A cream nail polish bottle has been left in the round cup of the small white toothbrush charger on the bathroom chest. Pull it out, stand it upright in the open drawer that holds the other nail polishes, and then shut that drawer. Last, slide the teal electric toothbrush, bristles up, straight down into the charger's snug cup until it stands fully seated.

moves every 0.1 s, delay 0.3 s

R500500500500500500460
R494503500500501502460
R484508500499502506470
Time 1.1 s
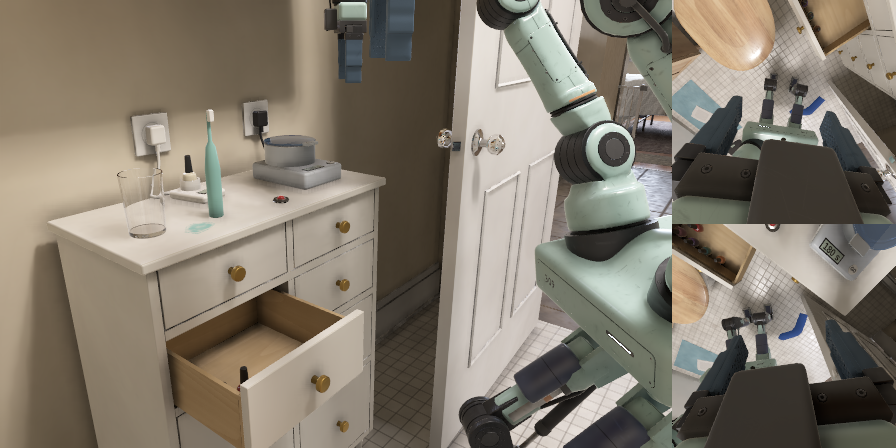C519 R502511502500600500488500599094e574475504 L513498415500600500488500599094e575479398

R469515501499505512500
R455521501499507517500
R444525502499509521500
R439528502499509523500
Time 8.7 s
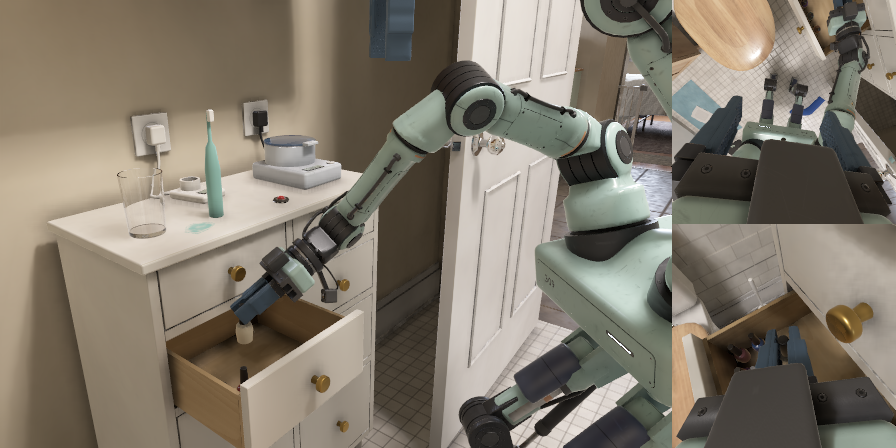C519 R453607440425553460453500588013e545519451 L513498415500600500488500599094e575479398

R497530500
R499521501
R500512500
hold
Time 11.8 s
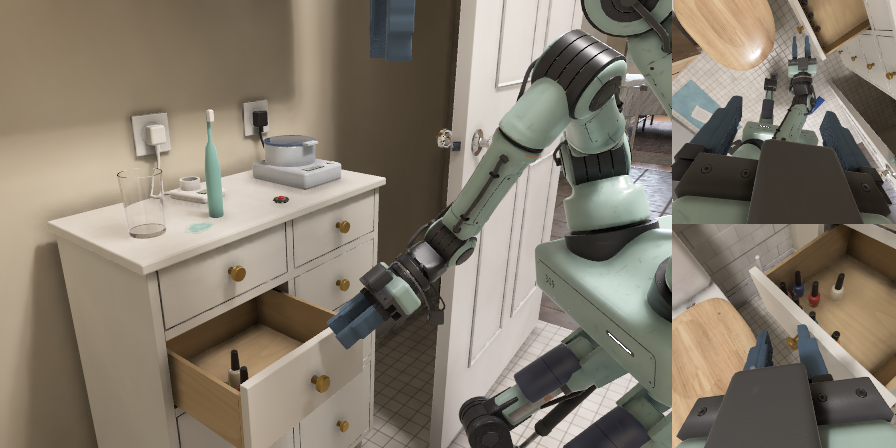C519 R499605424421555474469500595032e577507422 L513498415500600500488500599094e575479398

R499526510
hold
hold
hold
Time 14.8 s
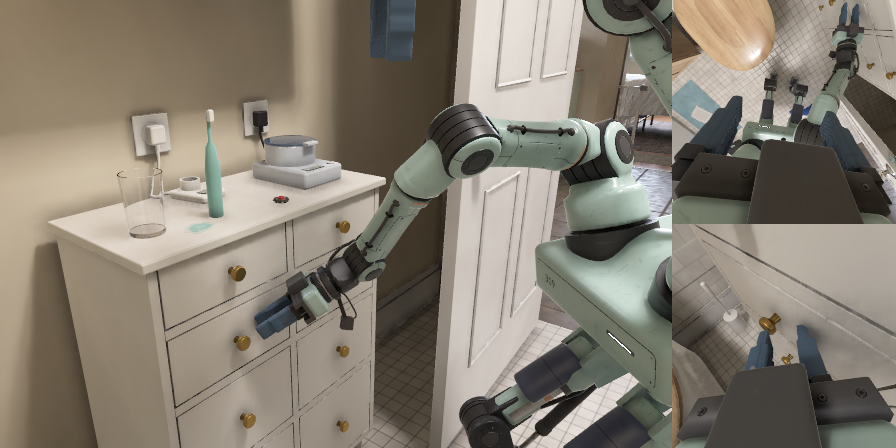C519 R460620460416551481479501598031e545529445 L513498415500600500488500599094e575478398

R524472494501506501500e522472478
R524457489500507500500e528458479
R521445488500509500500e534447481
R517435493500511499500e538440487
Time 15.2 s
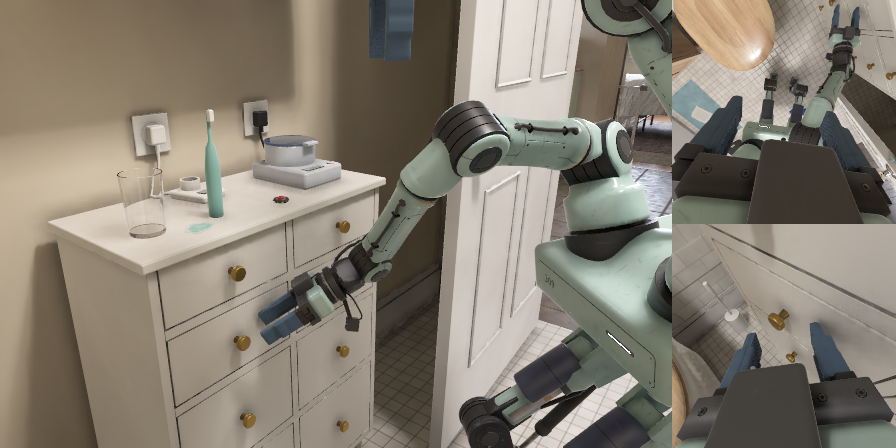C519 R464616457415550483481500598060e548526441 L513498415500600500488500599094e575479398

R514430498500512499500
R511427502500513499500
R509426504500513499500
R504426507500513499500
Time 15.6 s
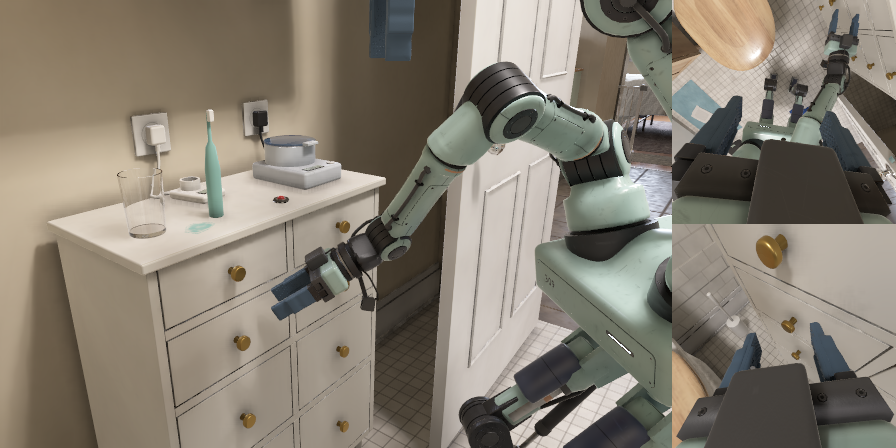C519 R470599455414550492490500600060e559509436 L513498415500600500488500599094e575479398

R499427511500513499500
R490431519500513499500
R481436526500512499500
R472444533500511499500
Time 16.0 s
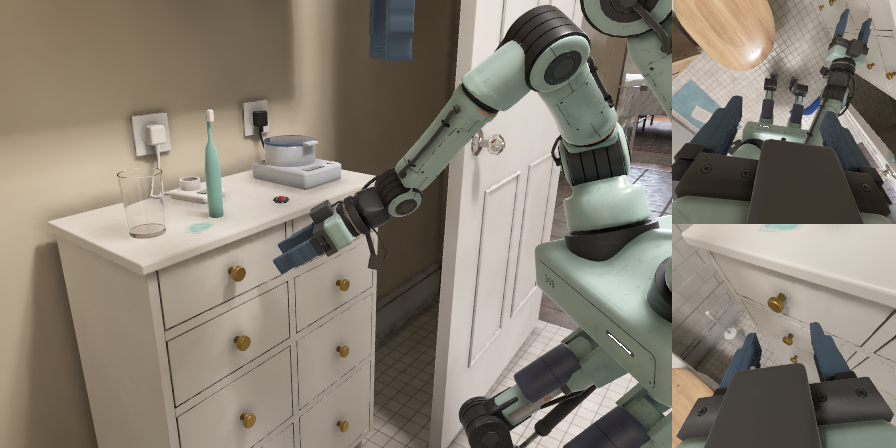C519 R472577456414551503504500600060e571492438 L513498415500600500488500599094e575479398

R465451537500510499500
R465461537500509499500
R469470532500507499500
R480480522
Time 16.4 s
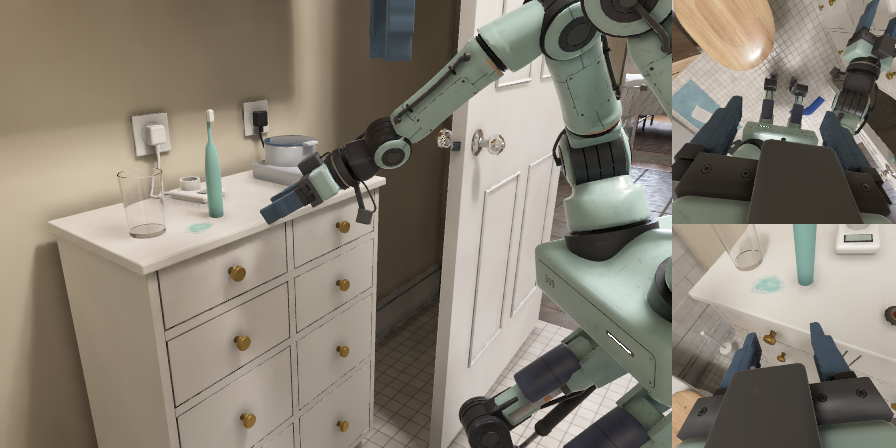C519 R465559464416552513515500599060e574485444 L513498415500600500488500599094e575479398

R489489512
hold
hold
hold
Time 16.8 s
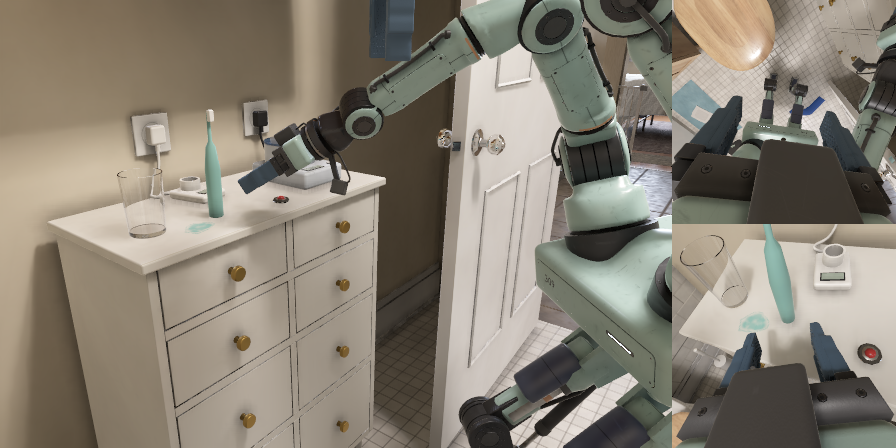C519 R457551472417553518521500598060e571484450 L513498415500600500488500599094e575479398

hold
R487503503
R473506506
R459509509
R452510511
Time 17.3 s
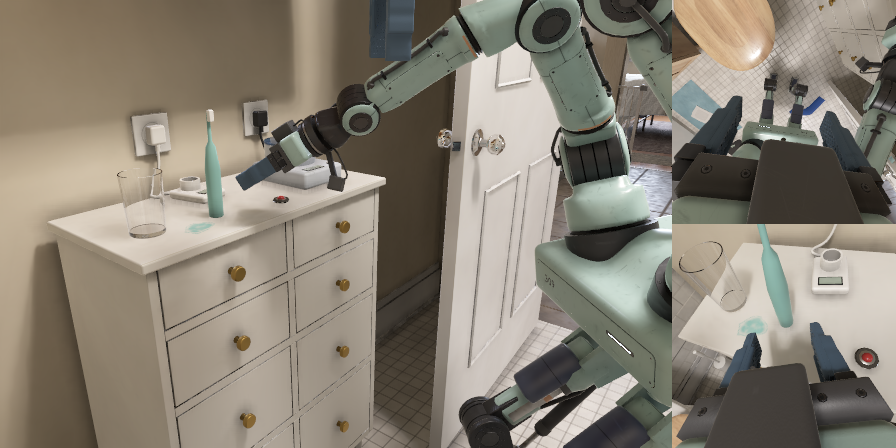C519 R457551473417553518521500598060e570484451 L513498415500600500488500599094e575479398

R454510510
R461508509
R474505506
hold
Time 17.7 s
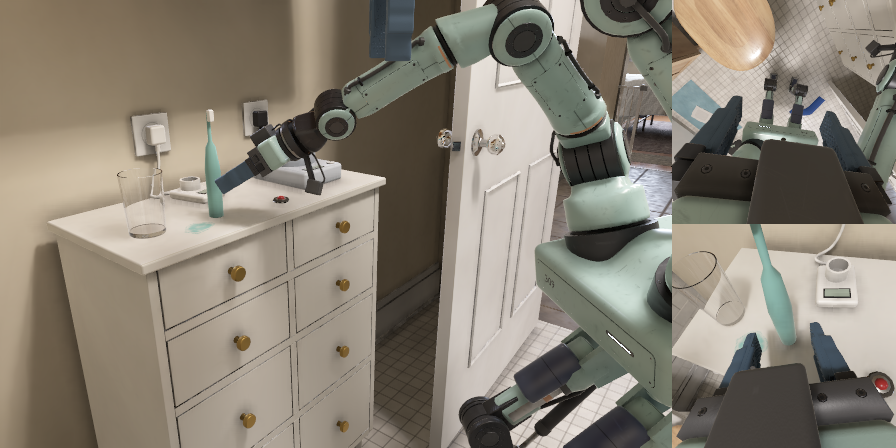C519 R444554475417553518521500598060e560491455 L513498415500600500488500599094e575479398

R494501501
hold
R499500500
hold
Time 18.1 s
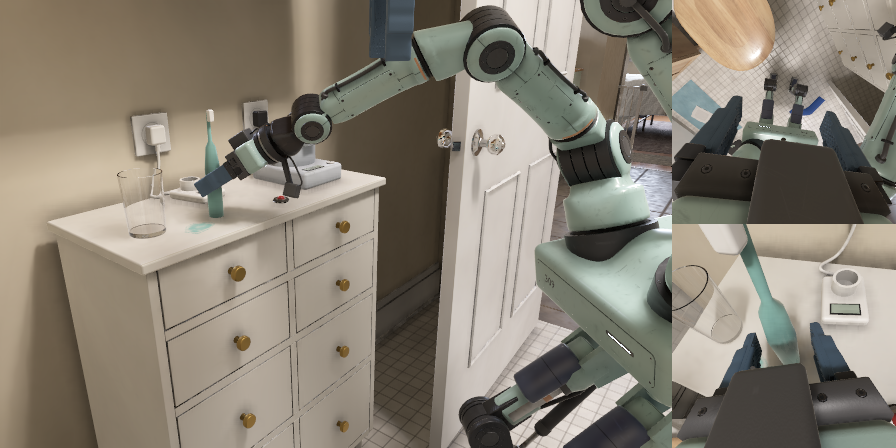C519 R437555477417553518521500598060e555495458 L513498415500600500488500599094e575479398

R500500500500500500460
R500500500500500500460
R500500500500500500460
R500500500500500500490
R500498501500500500490
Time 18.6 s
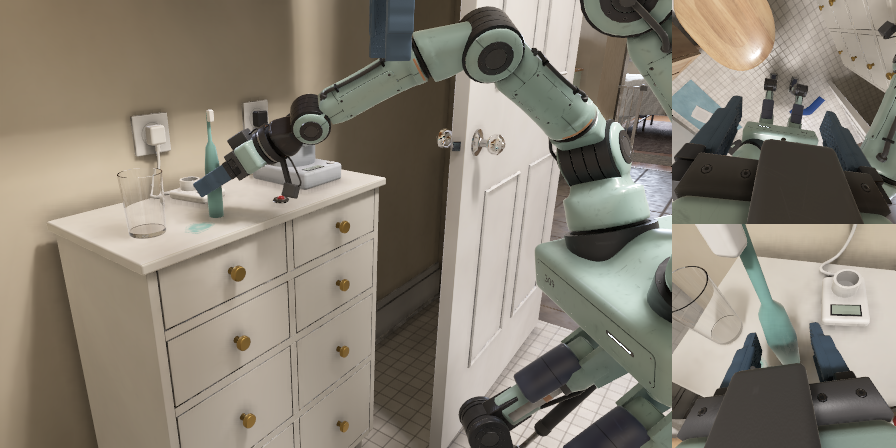C519 R437555477417553518521500598030e554495458 L513498415500600500488500599094e575479398

R499491502500500500490
R496483506
R490475516
R483473527
R475473539
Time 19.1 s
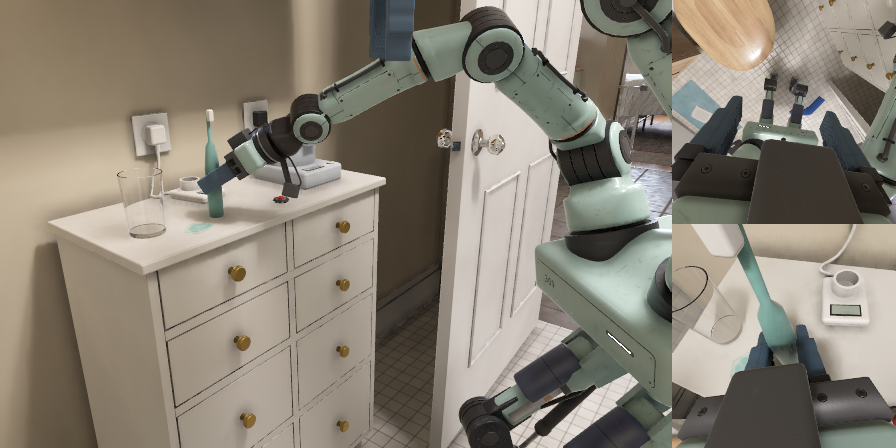C519 R437554477417553518521500598030e555494459 L513498415500600500488500599094e575479398

R470475547
R467478553
R466481556
R468487553
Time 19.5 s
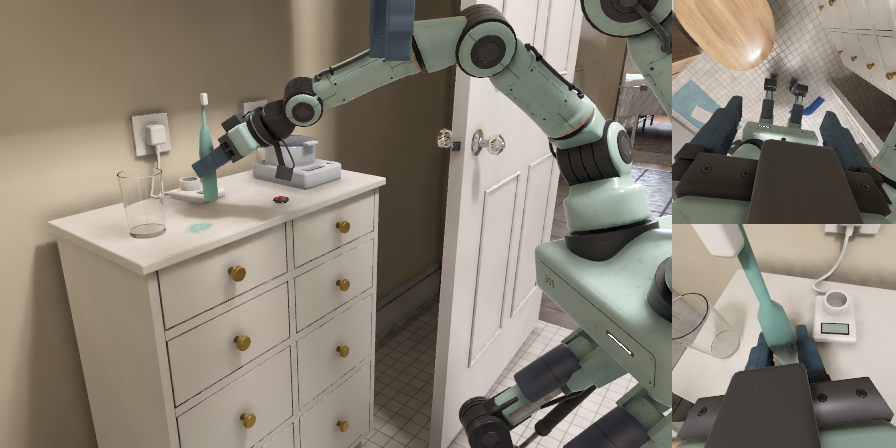C519 R432547485418554518521500598030e551494469 L513498415500600500488500599094e575479398

R471493547
R479502536
R485509525500500501500
R492509514
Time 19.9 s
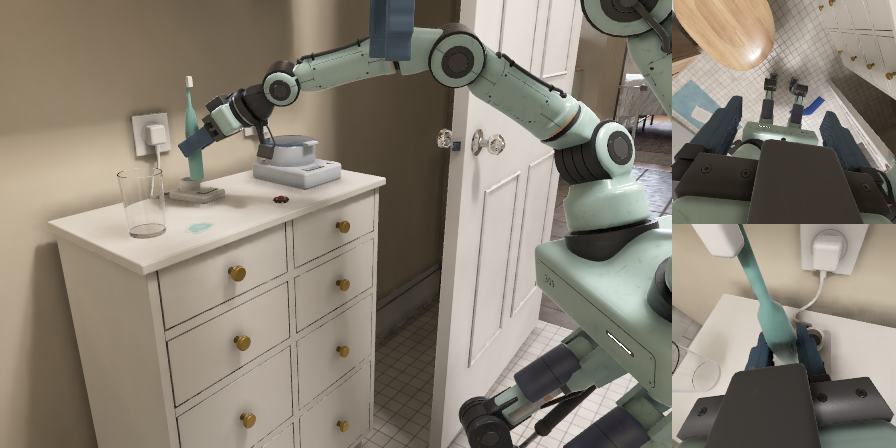C519 R422542500418554518521500598030e544503484 L513498415500600500488500599094e575479398

R496506507
hold
hold
hold
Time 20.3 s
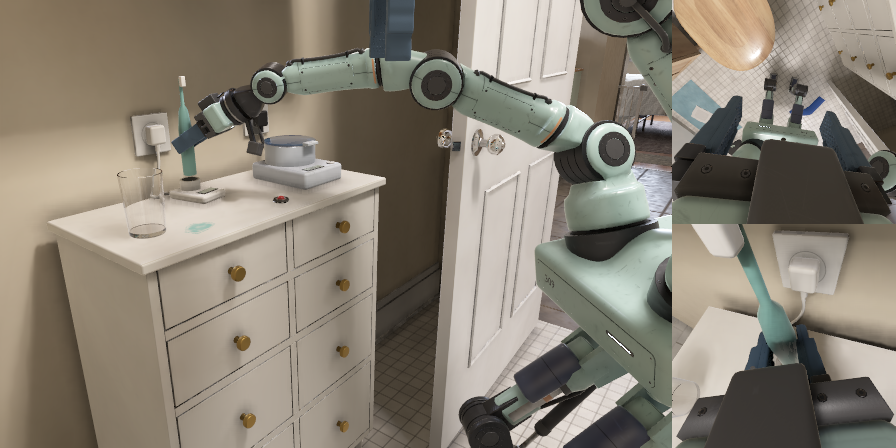C519 R417544508417553518521500598030e540511488 L513498415500600500488500599094e575479398

hold
R500502499
R500504499
R500506499
R500507499
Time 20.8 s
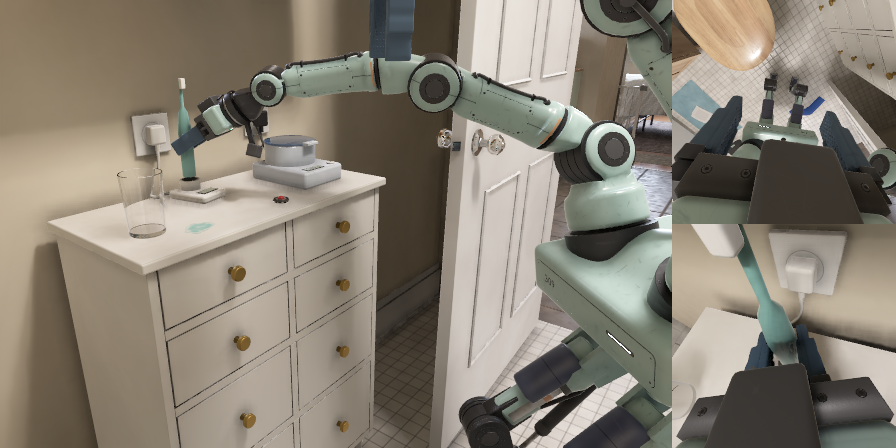C519 R417544508417553518521500598030e540511489 L513498415500600500488500599094e575479398

R500507499
R500508500
R500507500
R500508500
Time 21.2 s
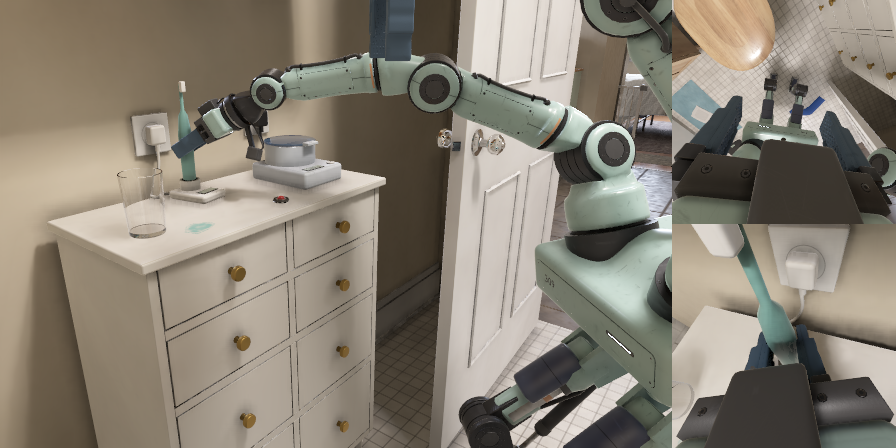C519 R417546508417553518521500598030e540511488 L513498415500600500488500599094e575479398

R500508500
R500508500
R500507500
R500507500
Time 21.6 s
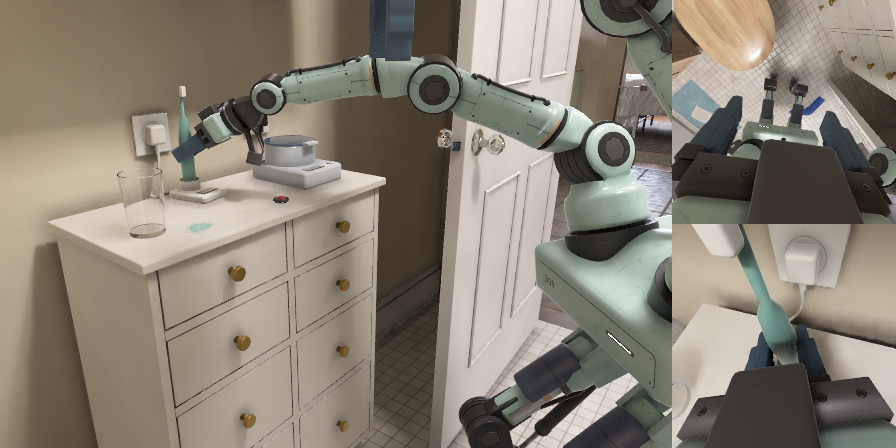C519 R417548508417553518521500598030e540512488 L513498415500600500488500599094e575479398

R500507500
R500507500
R500506500
hold
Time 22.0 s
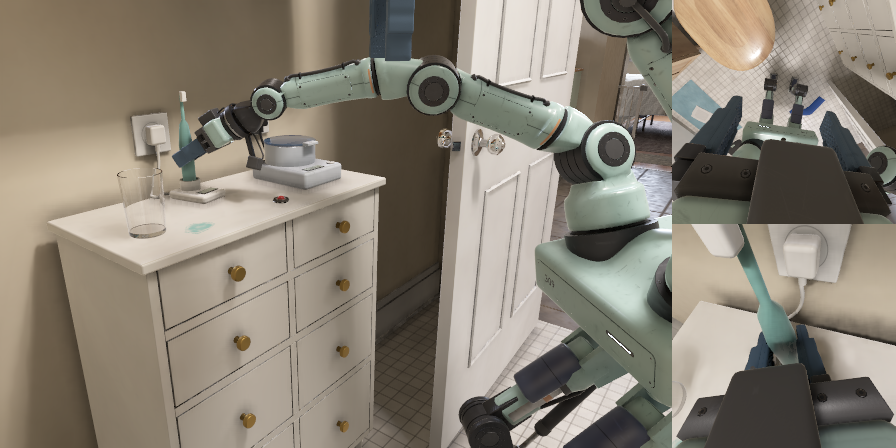C519 R417551508417553518521500598030e540512488 L513498415500600500488500599094e575479398

R500500500
hold
hold
hold
hold
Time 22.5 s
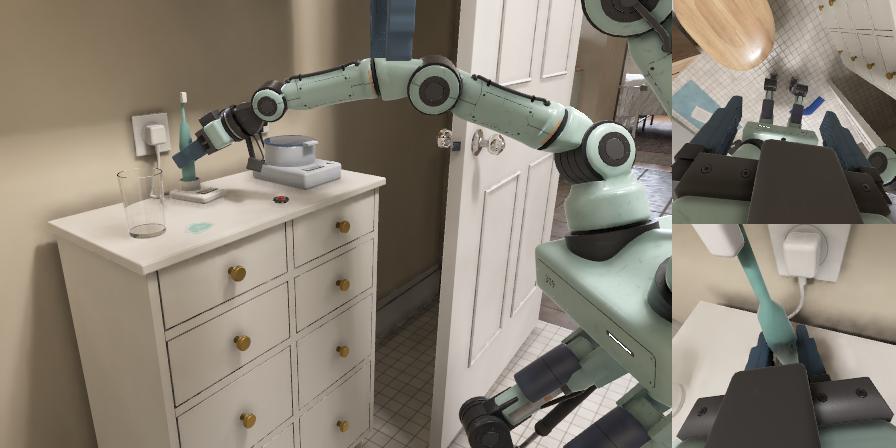C519 R417551508417552518521500598030e540512488 L513498415500600500488500599094e575479398

hold
R500500500500500500530
hold
hold
hold
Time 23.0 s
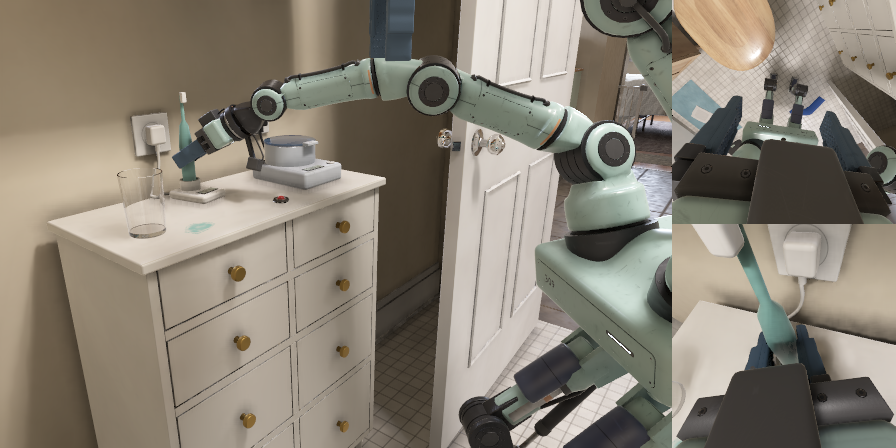C519 R417551508417553518521500598048e540512488 L513498415500600500488500599094e575479398

R504499499
R512496497
R523492495
R536486492
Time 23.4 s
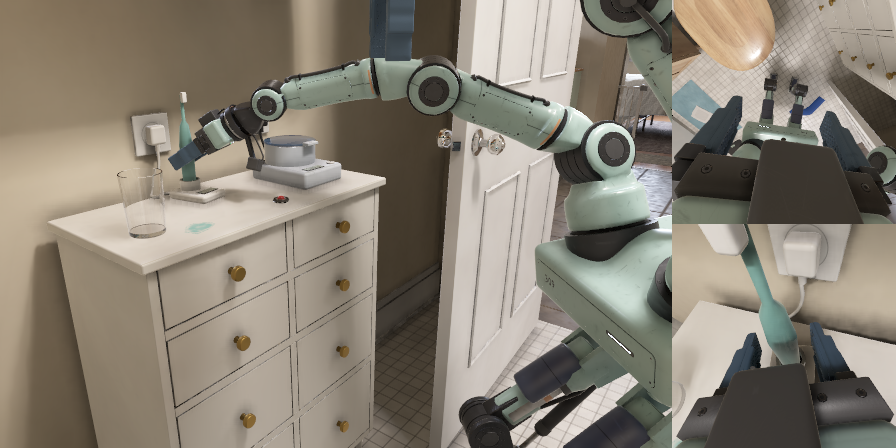C519 R417551508417553518521500598060e540512488 L513498415500600500488500599094e575479398

R547484489
R553482488
R553483489
R547486491
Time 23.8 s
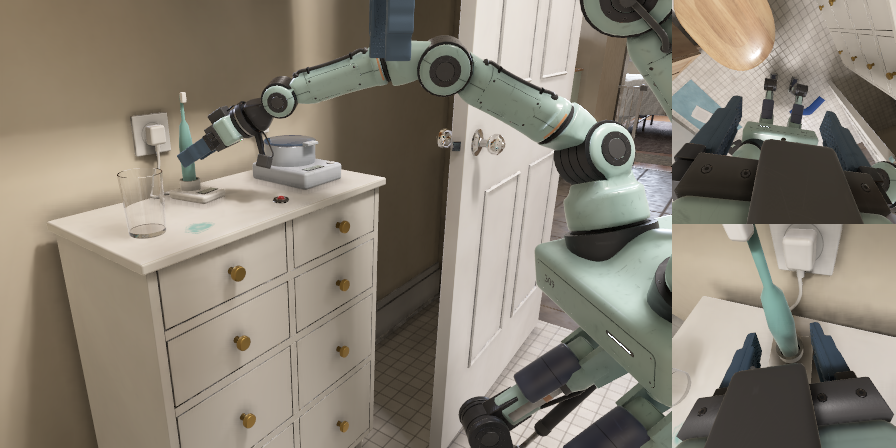C519 R427547505417552518521500598060e546499485 L513498415500600500488500599094e575479398

R536490494
R523494496
hold
hold
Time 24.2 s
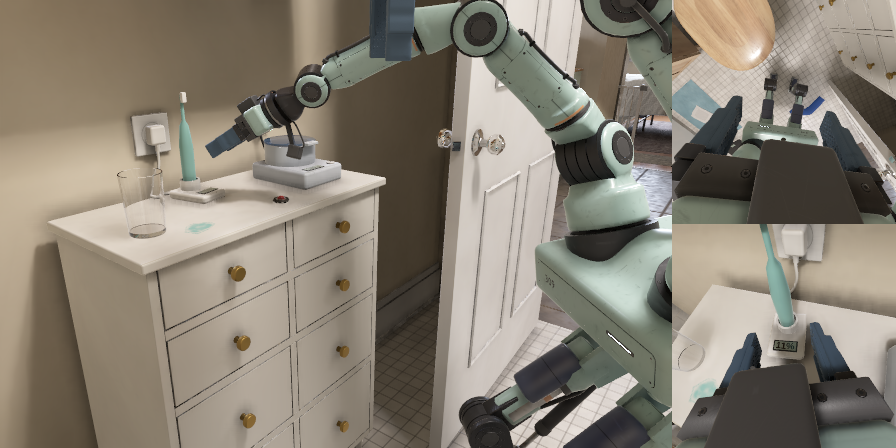C519 R440543503417553518521500598060e558485481 L513498415500600500488500599094e575479398

R501500500
hold
hold
hold
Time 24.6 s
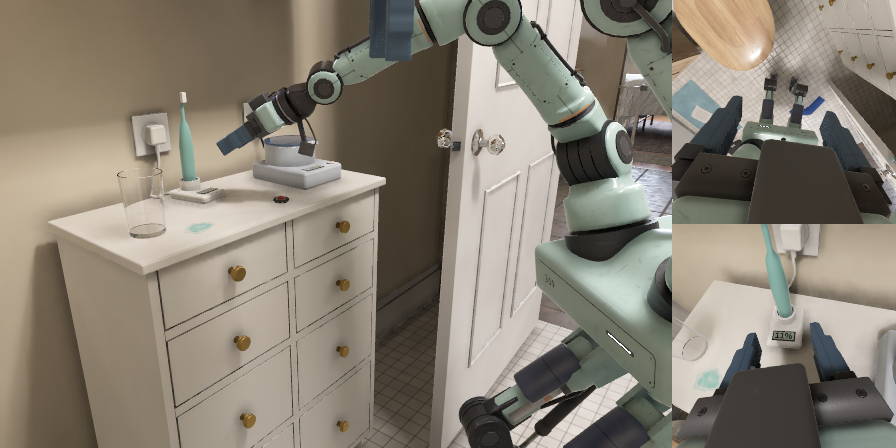C519 R443542502417553518521500598060e560483480 L513498415500600500488500599094e575479398

hold
hold
hold
hold
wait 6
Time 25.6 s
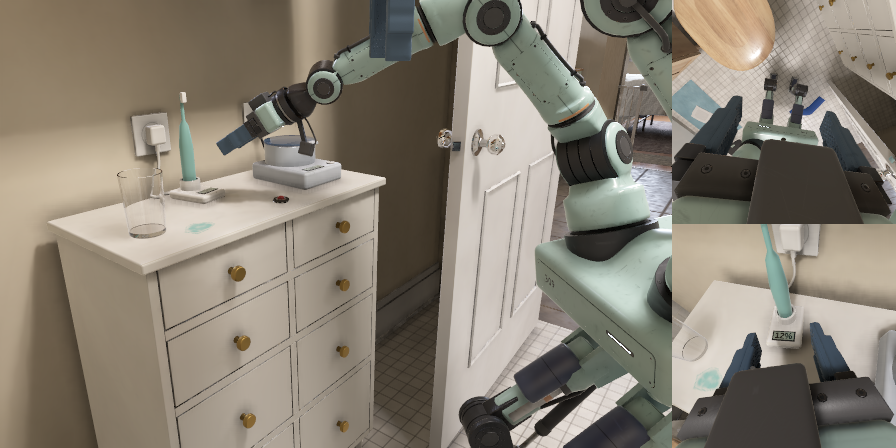C519 R443542503417553518521500598060e560483480 L513498415500600500488500599094e575479398

hold
hold
hold
hold
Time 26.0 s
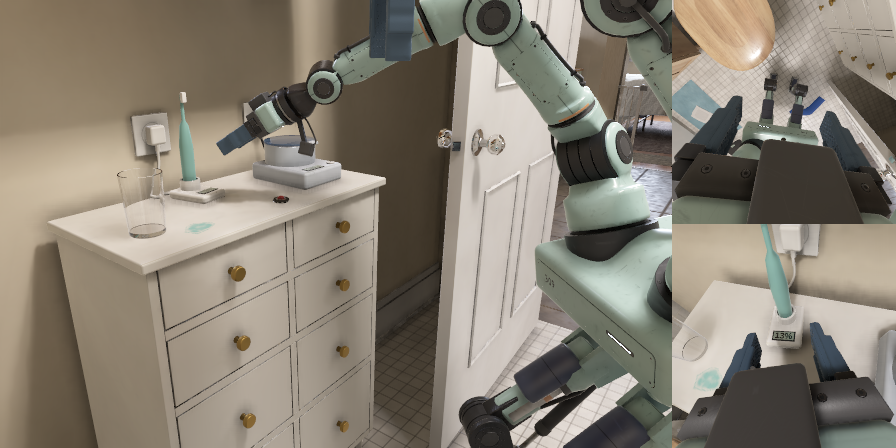C519 R443542503417553518521500598060e560483480 L513498415500600500488500599094e575479398

hold
hold
hold
hold
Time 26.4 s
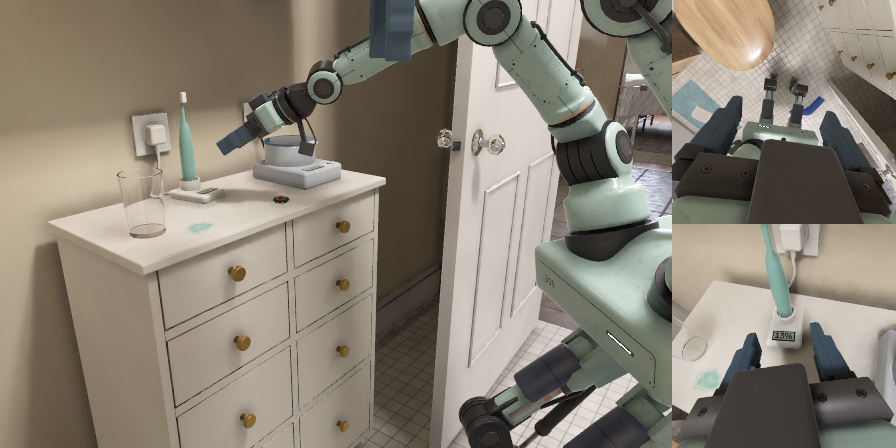C519 R443542503417553518521500598060e560483480 L513498415500600500488500599094e575479398

done
